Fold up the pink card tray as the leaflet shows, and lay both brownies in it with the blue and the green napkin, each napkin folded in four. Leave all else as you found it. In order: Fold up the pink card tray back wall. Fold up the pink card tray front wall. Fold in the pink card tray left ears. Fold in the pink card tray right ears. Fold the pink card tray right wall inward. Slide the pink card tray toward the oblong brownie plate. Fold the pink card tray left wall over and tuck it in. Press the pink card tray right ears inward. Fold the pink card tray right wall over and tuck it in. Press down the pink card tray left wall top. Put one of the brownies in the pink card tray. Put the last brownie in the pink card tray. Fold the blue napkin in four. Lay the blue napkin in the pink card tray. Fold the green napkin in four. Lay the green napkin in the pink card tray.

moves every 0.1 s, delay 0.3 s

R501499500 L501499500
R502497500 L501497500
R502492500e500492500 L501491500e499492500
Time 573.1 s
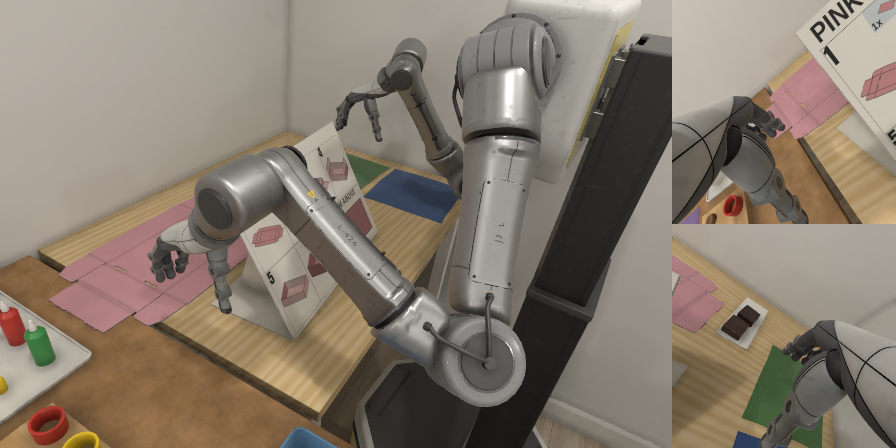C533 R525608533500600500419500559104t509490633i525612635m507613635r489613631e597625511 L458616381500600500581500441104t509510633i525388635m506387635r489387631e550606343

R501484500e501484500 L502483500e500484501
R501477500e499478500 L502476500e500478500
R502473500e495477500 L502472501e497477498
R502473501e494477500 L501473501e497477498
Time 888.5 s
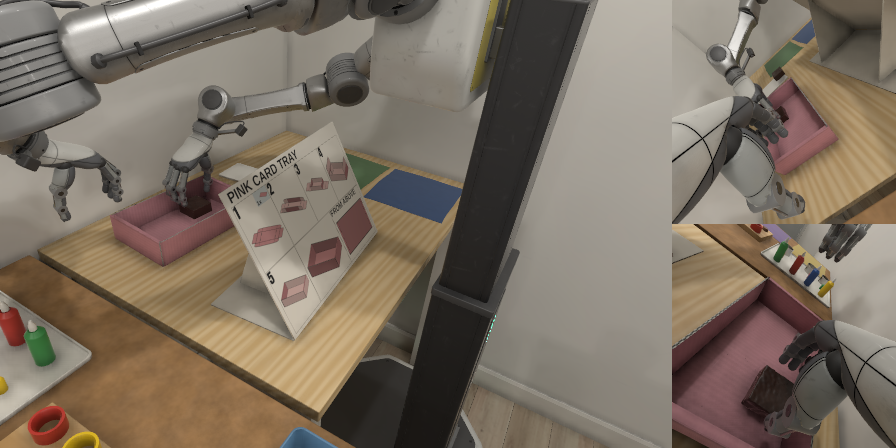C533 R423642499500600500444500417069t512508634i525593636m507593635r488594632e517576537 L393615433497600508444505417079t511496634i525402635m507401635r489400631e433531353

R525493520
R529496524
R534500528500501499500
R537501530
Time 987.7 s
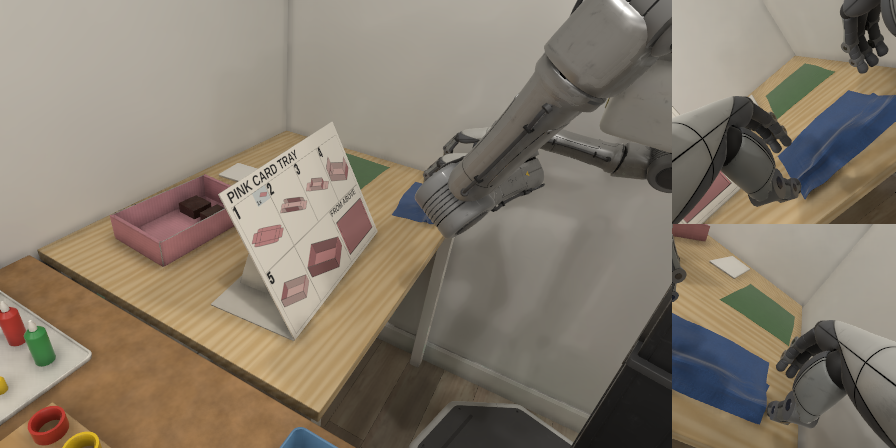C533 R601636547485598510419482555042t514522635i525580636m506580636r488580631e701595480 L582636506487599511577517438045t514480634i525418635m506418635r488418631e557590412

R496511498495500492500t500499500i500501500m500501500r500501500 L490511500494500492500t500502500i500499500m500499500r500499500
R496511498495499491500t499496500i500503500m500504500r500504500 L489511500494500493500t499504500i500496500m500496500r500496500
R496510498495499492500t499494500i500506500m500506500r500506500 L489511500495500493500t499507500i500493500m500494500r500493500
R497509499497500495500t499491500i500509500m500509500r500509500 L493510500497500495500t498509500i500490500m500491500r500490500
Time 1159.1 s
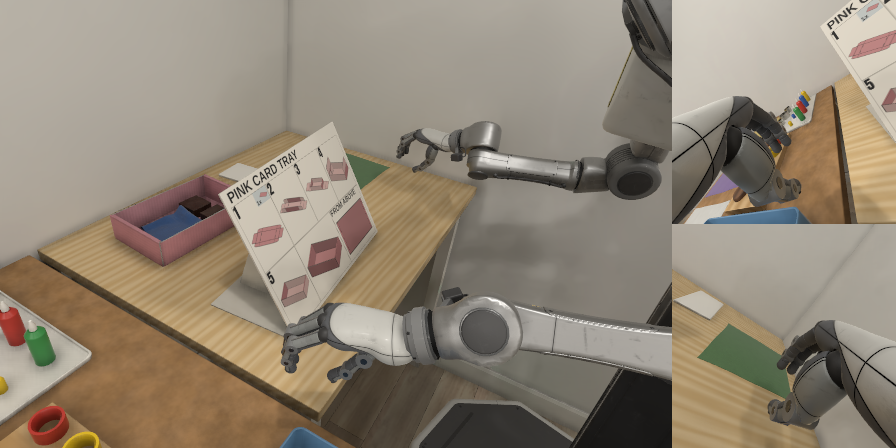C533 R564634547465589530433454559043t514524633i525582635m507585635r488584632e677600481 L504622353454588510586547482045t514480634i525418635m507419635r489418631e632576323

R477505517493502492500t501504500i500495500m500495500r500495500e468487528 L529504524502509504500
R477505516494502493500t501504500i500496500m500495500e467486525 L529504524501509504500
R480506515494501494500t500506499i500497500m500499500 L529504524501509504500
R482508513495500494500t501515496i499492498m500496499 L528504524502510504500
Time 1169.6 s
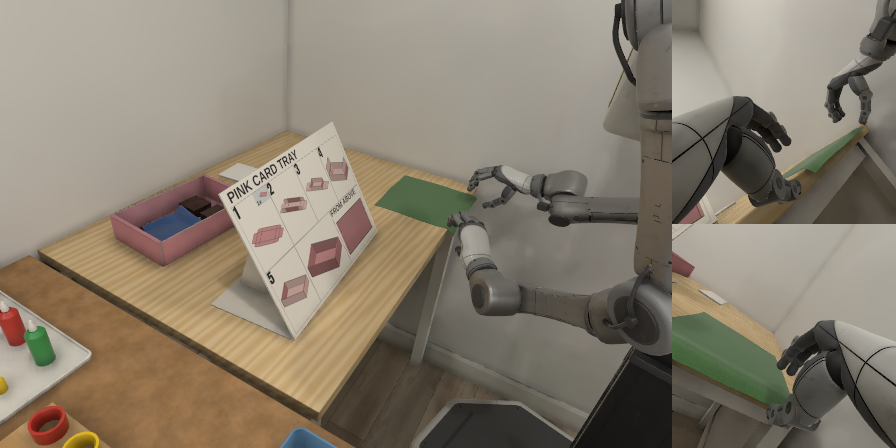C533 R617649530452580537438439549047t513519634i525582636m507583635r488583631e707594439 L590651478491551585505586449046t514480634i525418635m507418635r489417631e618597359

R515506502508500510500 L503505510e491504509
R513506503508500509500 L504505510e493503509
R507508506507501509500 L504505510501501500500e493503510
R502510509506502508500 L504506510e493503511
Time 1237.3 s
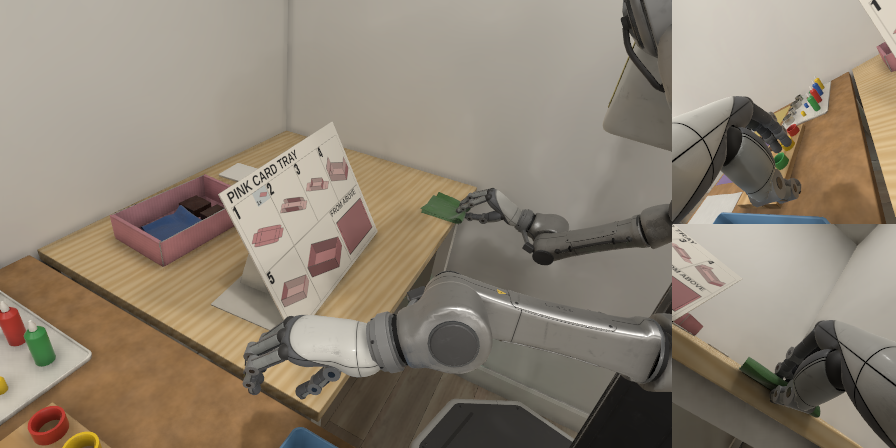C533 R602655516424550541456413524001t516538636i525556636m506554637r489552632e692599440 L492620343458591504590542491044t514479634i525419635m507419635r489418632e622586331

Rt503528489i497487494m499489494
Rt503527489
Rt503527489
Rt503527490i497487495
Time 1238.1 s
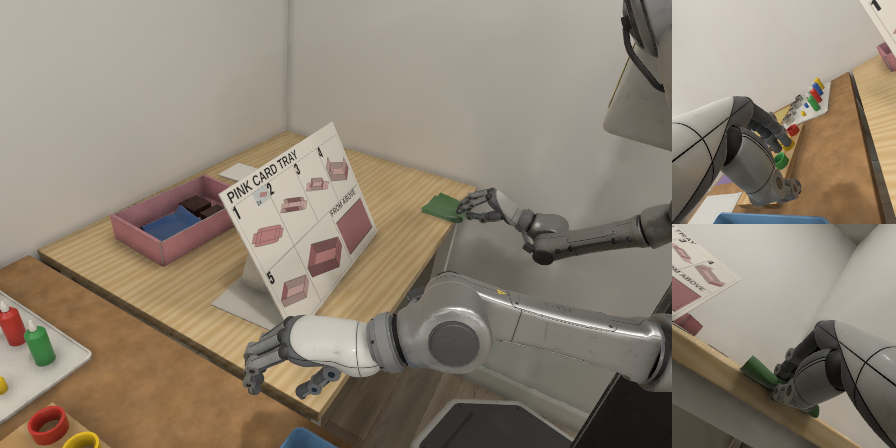C533 R603655516424550541456413524000t517540635i526554636m509556637r489552632e692599440 L492620343458591504590542491044t514479634i525419635m507419635r489418632e622586331

R500500501t503527490
R500495501t503527490
R500490501500500499500t503527490i495488495
R500488501499500499500t503527490m497488494e503497493
R499487501499500499500t503527490
R496483503499500498500t503526489
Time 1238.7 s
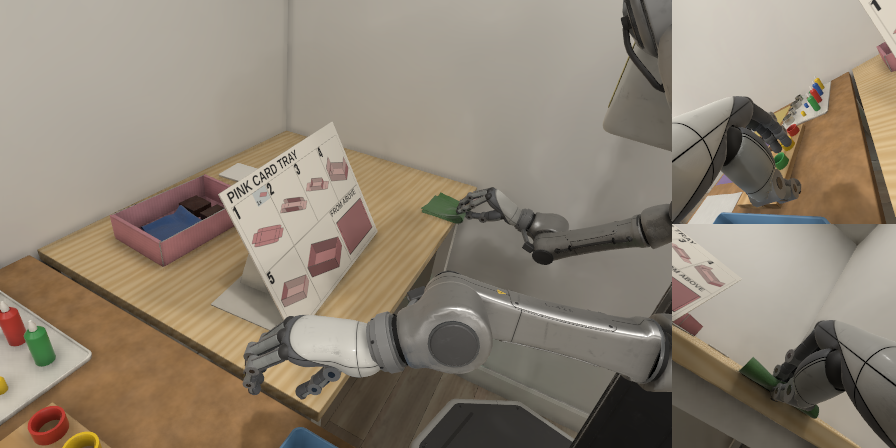C533 R602654517424550541456413524000t517540636i527553636m509556638r489552632e692598439 L492620343458591504590542491044t514479634i525419635m507419635r489418632e622586331

R494479505498501496500t503526489i496486494
R493476506497501495500t503526489
R493476506498501496500t503526490
R493477506498501496500t503526490
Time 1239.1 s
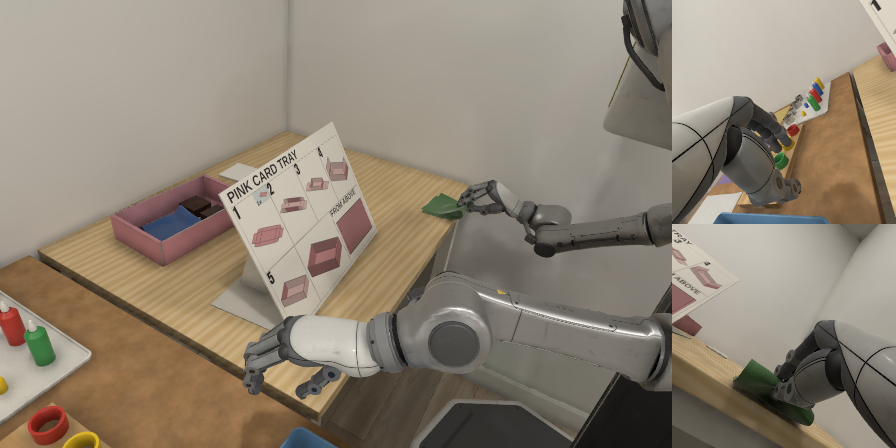C533 R601648517425552541454415525000t517542635i526555636m507555637r489551632e694597437 L492620343458591504590542491044t514479634i525419635m507419635r489418632e622586331

R493477507498501495500t503526490
R491477508497500495500t503526490
R489479510497500496500t503526490
R489480511497501496500t503526490
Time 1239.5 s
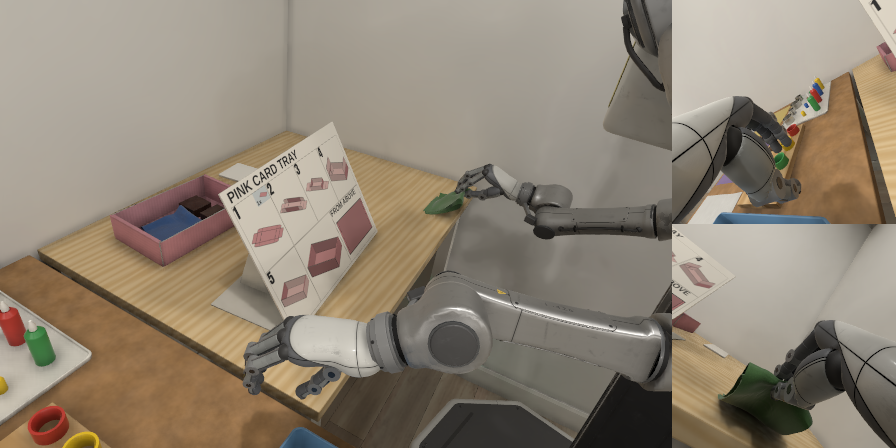C533 R599639519430559540448419529000t517542635i526554636m507555637r489551632e698596435 L492620343458591504590542491044t514479634i525419635m507419635r489418632e622586331

R489480511497501495500t503526490
R489479510497501495500t503526490
R489479511498500495500t503526490
R489480511498500495500t503526490
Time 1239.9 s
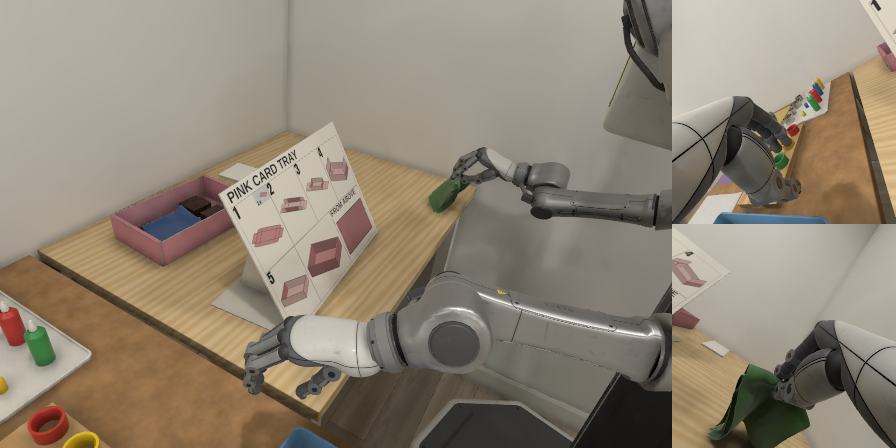C533 R594630523435566537443425533000t517542635i526555636m507555637r489551632e701596440 L492620343458591504590542491044t514479634i525419635m507419635r489418632e622586331

R490481510497500496500t503526490
R494488507498501497500t503526490
Rt503525490
Rt503525490
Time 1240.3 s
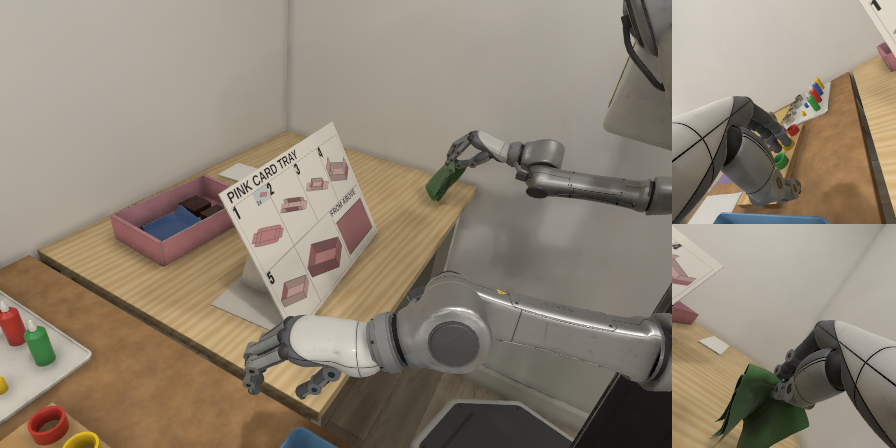C533 R590622528440572535438431536000t517542635i526555636m507555637r489551632e705597452 L492620343458591504590542491044t514479634i525419635m507419635r489418632e622586331

R501499499t503525490
Rt503526490
Rt503526490
Rt503525490
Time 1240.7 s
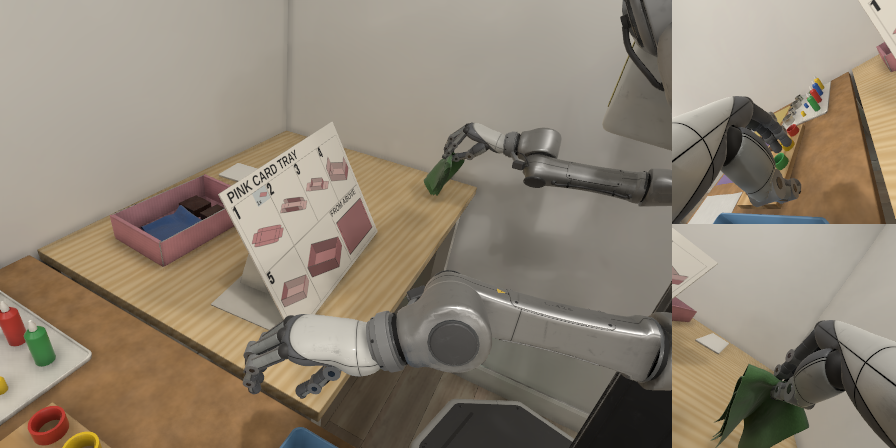C533 R588619529443574534436433538000t517542635i526555636m507555637r489551632e706596458 L492620343458591504590542491044t514479634i525419635m507419635r489418632e622586331

Rt503525490
Rt503525490 B505501502
Rt503526490 B514503505
Rt503526490 B524505509
Rt503525490 B533508512
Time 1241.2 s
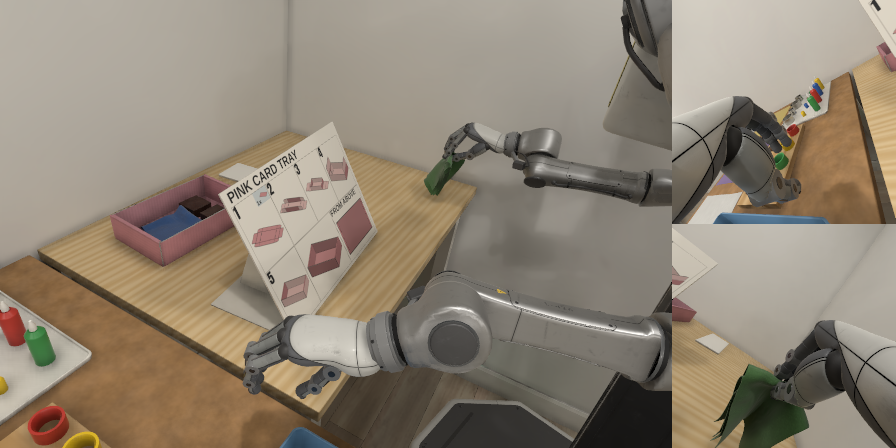C533 R588619529442574534436433538000t517542635i526555636m507555637r489551632e706596458 L492620343458591504590542491044t514479634i525419635m507419635r489418632e622586331

Rt503525490 B542510515
Rt503525490 B550512518
Rt503526490 B557513521
Rt503526490 B562514523
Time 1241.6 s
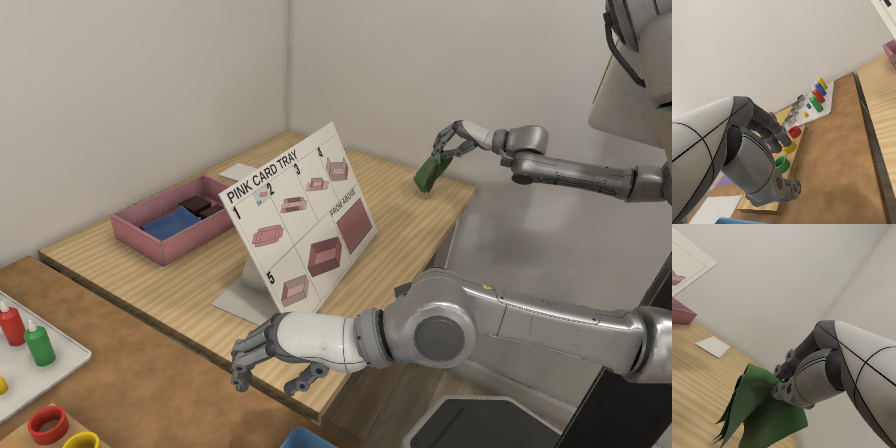C533 R578619533441574533435433536000t517542635i526555636m507555637r489551632e697596464 L487620344458590503590543493044t514479634i525419635m507419635r489418632e616586336

Rt503525490 B566515525
Rt503525490 B568516526
Rt503525490 B569517526
Rt503526490 B569517525
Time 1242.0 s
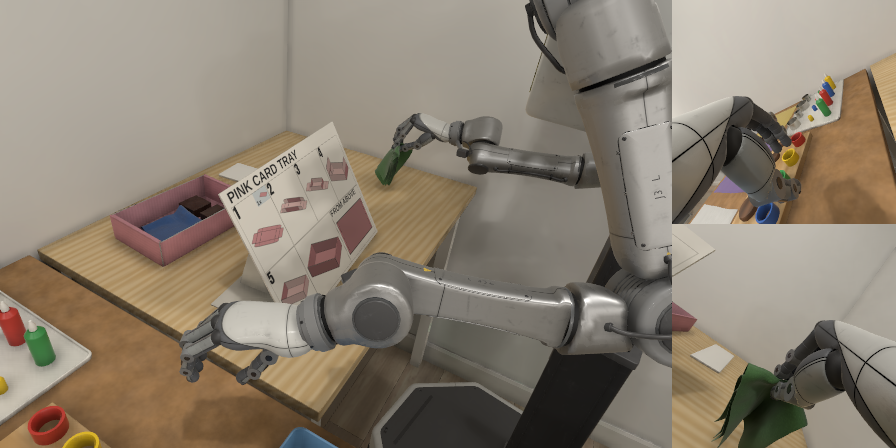C533 R554619540440574530434433533000t517542635i526555636m507555637r489551632e673596479 L472620347458591501591542498044t514479634i525419635m507419635r489418632e600586347

Rt503526490 B566516524
Rt503525490 B563515523
Rt503525490 B558513522
Rt503525490 B551512520
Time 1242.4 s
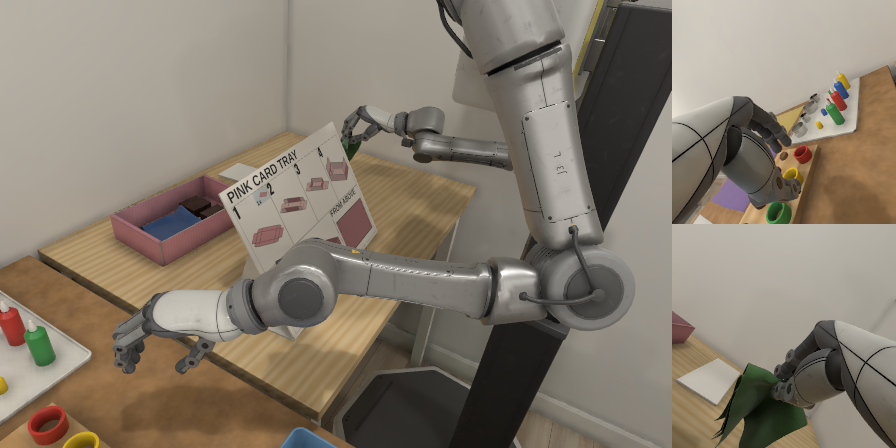C533 R514619549438574525431433527000t517542635i526555636m507555637r489551632e642596497 L449620350458591498590542506044t514479634i525419635m507419635r489418632e579586359

Rt503525490 B543510517
Rt503525490 B536508513
Rt503525490 B527506509
Rt503525490 B517504506
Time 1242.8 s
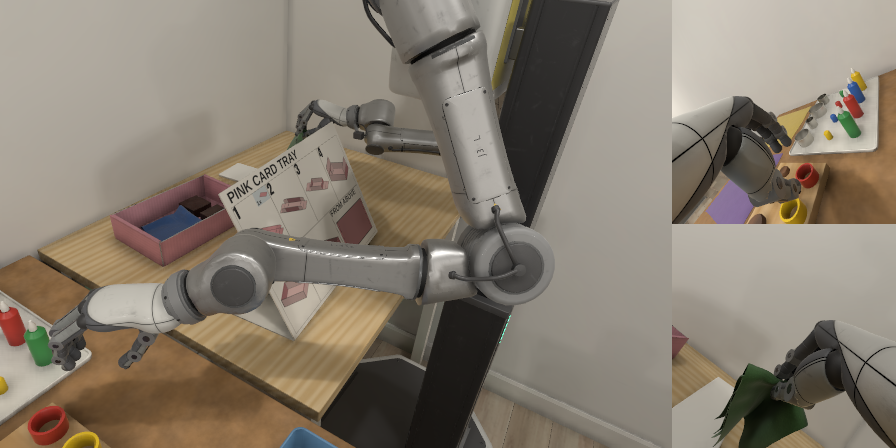C533 R483620553437574521429433523000t517542635i526555636m507555637r489551632e615596509 L431620351458591495590542511044t514479634i525419635m507419635r489418632e561586368

Rt503525490
Rt503525490
Rt503525490
Rt503525490
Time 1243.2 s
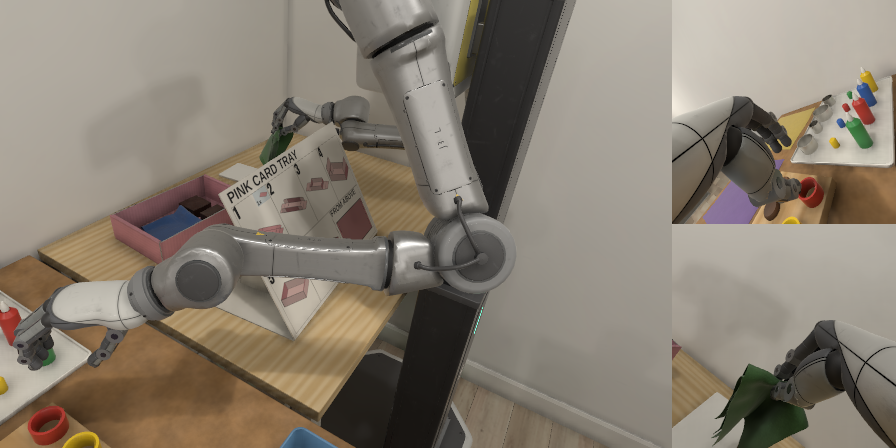C533 R468619555436574519428433521000t517542635i526555636m507555637r489551632e601596515 L422620350458591494590542514044t514479634i525419635m507419635r489418632e552585371

Rt503525490
Rt503525490
Rt503525490
Rt503525490
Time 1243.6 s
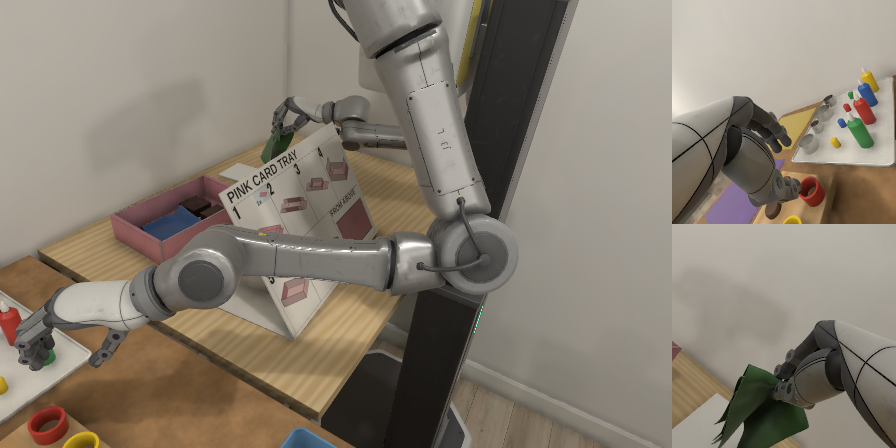C533 R469619554436574519429433521000t517542635i526555636m507555637r489551632e601596515 L423620350458591494589542514044t514479634i525419635m507419635r489418632e551586372

Rt503525490
Rt503525490
Rt503525490
Rt503525490
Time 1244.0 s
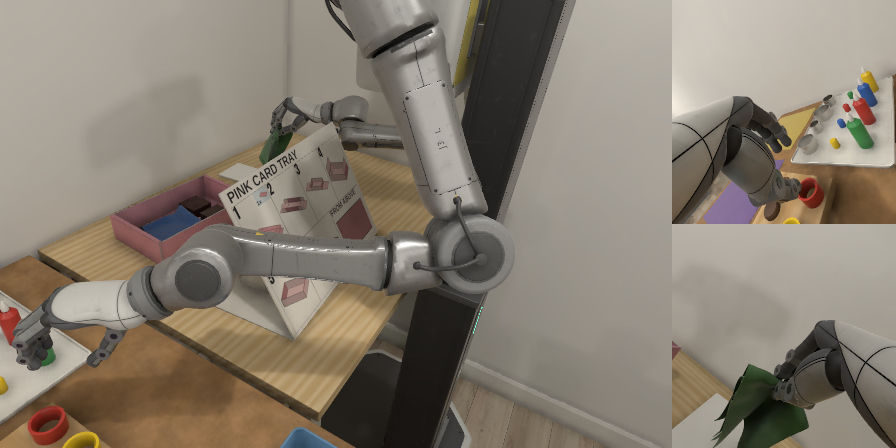C533 R468619555436574519429433521000t517542635i526555636m507555637r489551632e601596515 L422620350458591494590542514044t514479634i525419635m507419635r489418632e551586372

Rt503525490
R499499499500499500500t503525490
R490495492500495502500t503525490
R480492485500491504500t503525490
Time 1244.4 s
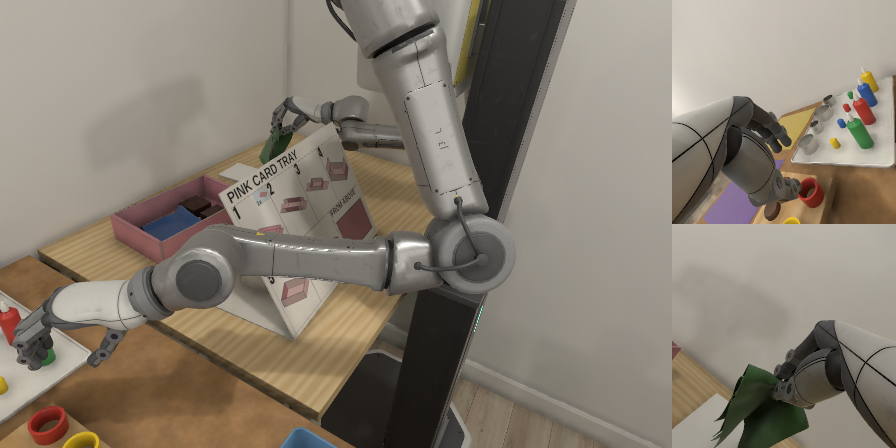C533 R469619555436574519429433521000t517542635i526555636m507555637r489551632e601596515 L422620350458591494590542514044t514479634i525419635m507419635r489418632e551586372

R475490482500489505500t503525490
R474489481500488505500t503525490
R474489481501488505500t503525490
R474490481501488505500t503525490
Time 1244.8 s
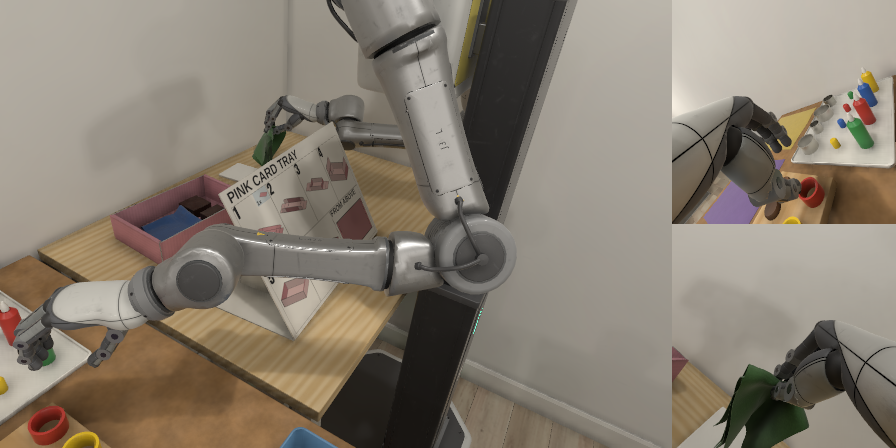C533 R463617550432572513430430514000t517542635i526555636m507555637r489551632e599597519 L422620350458591494590542514044t514479634i525419635m507419635r489418632e551586372

R475490481500488505500t503525490
R475489481500488504500t503525490
R480490479500488501500t503525490
R485492478501487498500t503525490
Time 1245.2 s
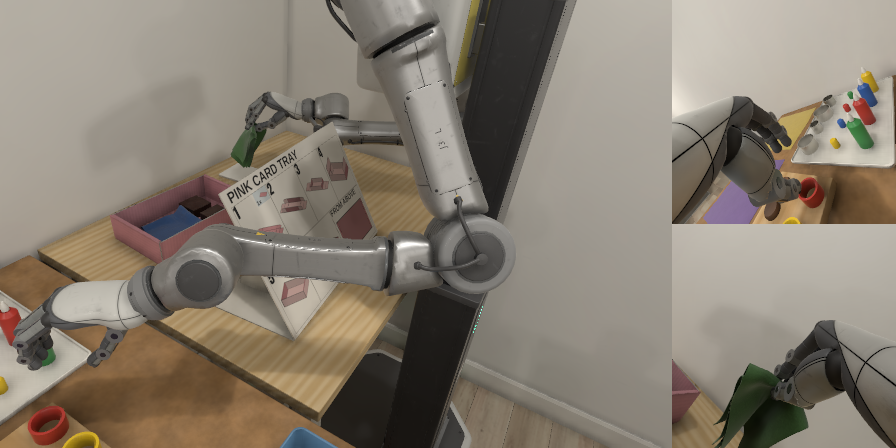C533 R451613542425567502433425501000t517542635i526555636m507555637r489551632e591597529 L422620350458591494590542514044t514479634i525419635m507419635r489418632e551586372

R488493477501486496500t503525490
R488492477501486496500t503525490
R488492477501486496500t503525490
R488493476502486496500t503525490
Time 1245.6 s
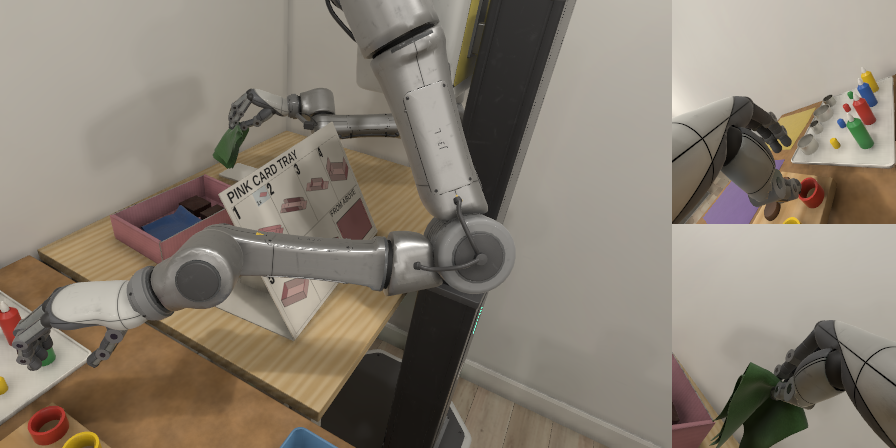C533 R443609532426567489434425489000t517542635i526554636m507555637r489551632e583595542 L422620350458591494590542514044t514479634i525419635m507419635r489418632e551586372

R488493476502486495500t503525490
R489493478501487496500t503525490
R494495486500492497500t503525490
R499497495t503525490
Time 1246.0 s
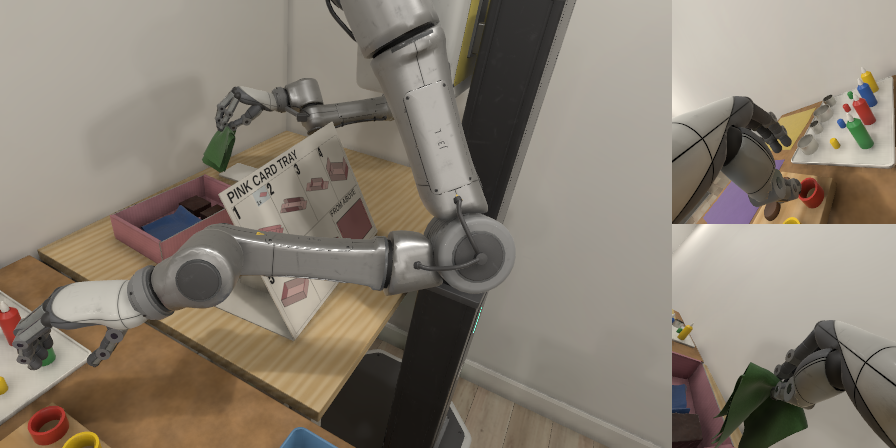C533 R437607522434571477434430474000t517542635i526554636m507555637r489551632e572587560 L422620350458591494590542514044t514479634i525419635m507419635r489418632e551586372

R502498499500499500500t503525490
Rt503525490
R501499500t503525490
Rt503525490
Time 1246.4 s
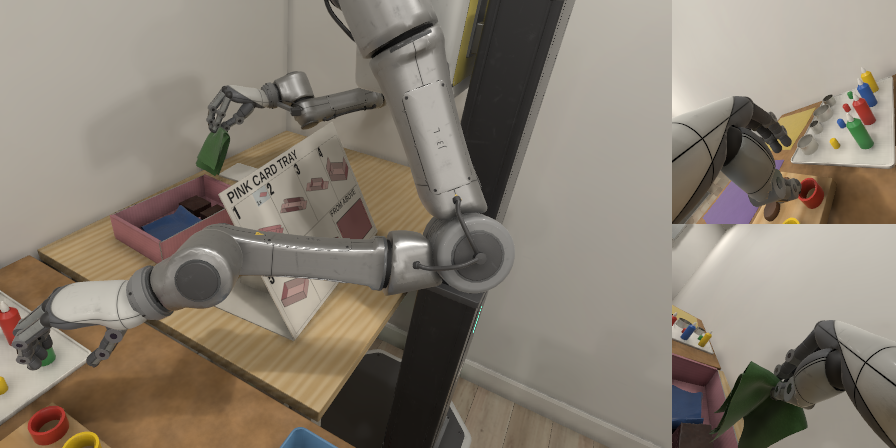C533 R435605517439574471434432467000t517542635i526554636m507555637r489551632e563581570 L422620350458591494590542514044t514479634i525419635m507419635r489418632e551586372

Rt503525490
Rt503525490
R498497493500496499500t503525490
R492495484501491497500t503525490
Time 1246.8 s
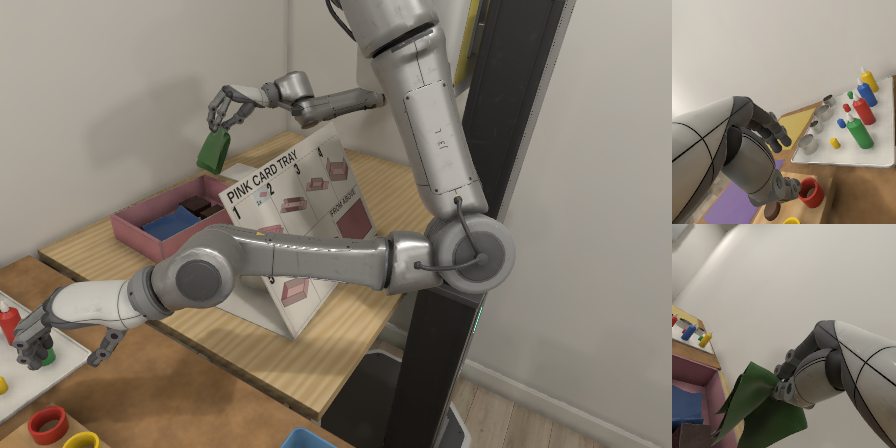C533 R435605517439573471434432467000t517542635i526554636m507555637r489551632e562581570 L422620350458591494590542514044t514479634i525419635m507419635r489418632e551586372

R488493478502488496500t503525490
R486493476502487496500t503525490
R487494473503487495500t503525490
R487496469505489495500t503525490
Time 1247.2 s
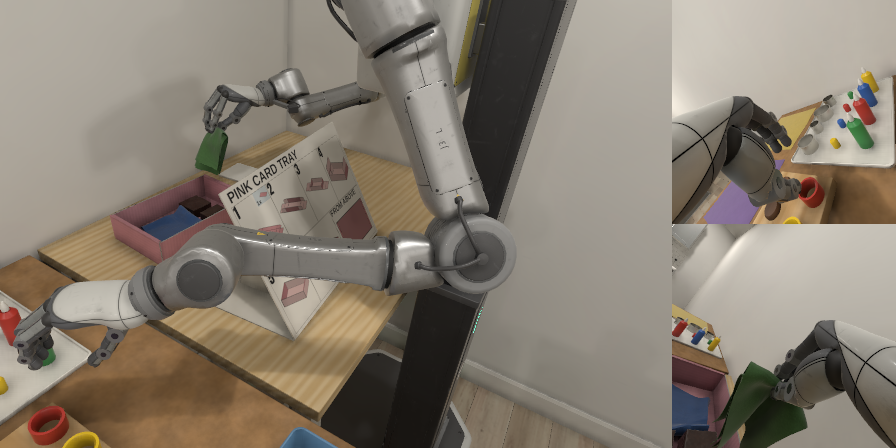C533 R433604512443575467436434461000t517542635i526554636m507555637r489551632e557577573 L422620350458591494589542514044t514479634i525419635m507419635r489418632e551586372

R487497466506490495500t503525490
R486498465506491494500t503525490
R486499465506491494500t503525490
R486499465506491494500t503525490
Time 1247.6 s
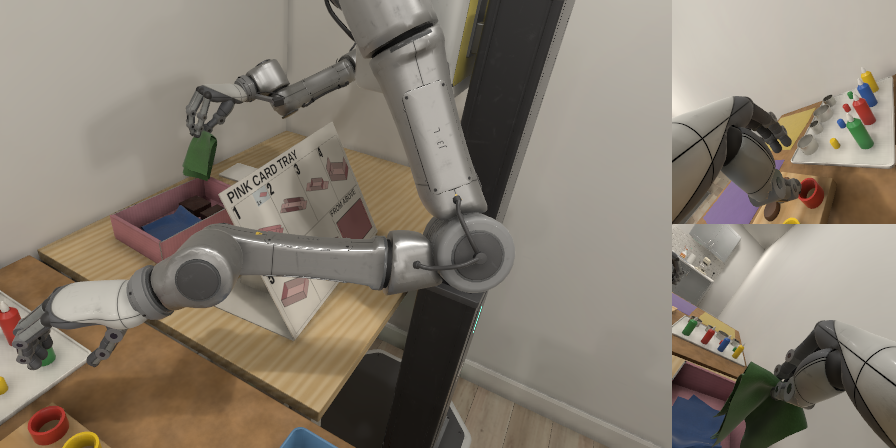C533 R427603500454581462439441447000t517542635i526555636m507555637r489551632e538565580 L422620350458591493590542514044t514479634i525419635m507419635r489418632e551586372

R486499466507491494500t503525490
R486498465507491495500t503525490
R486498465507491495500t503525490
R486498465506491494500t503525490
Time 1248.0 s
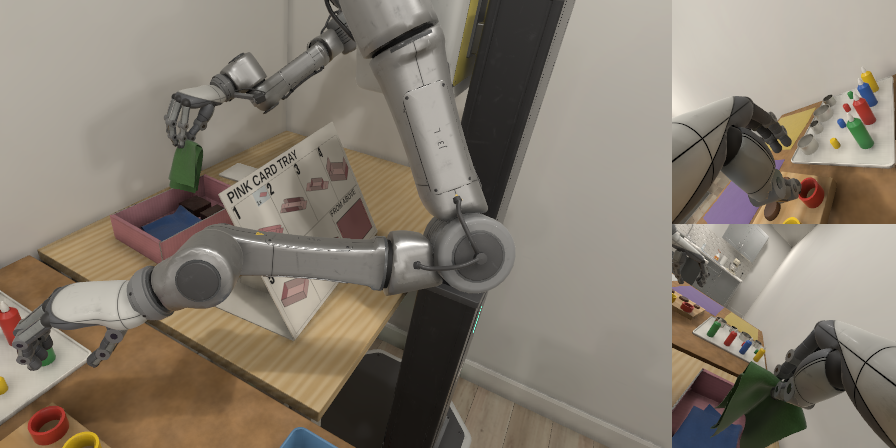C533 R421604486466587465442451435000t517542635i526555636m507555637r489551632e516553578 L422620350458591493590542514044t514479634i525419635m507419635r489418632e552586372

R486498466506491494500t503525490
R486499466507491495500t503525490
R490498475505493497500t503525490
R497498488t503525490
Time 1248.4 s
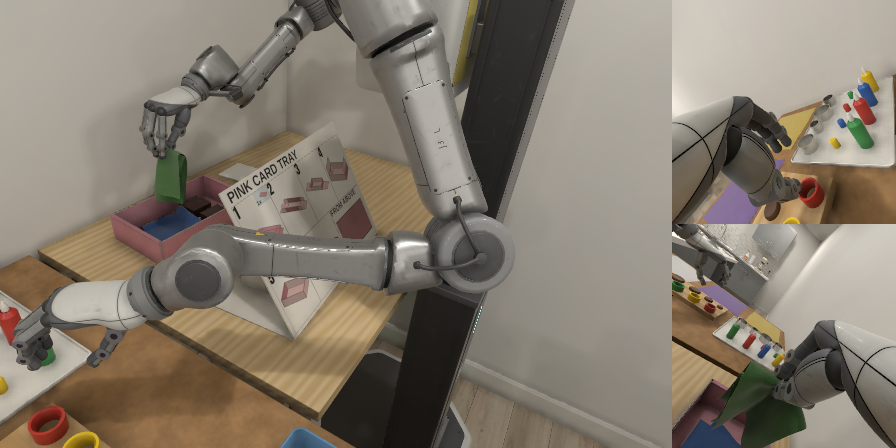C533 R415604471478593469448462423000t517542635i526555636m507555637r489551632e494537568 L422620350458591494590542514044t514479634i525419635m507419635r489418632e552586372

Rt503525490
R503499502500500500500t503525490
Rt503525490
Rt503525490
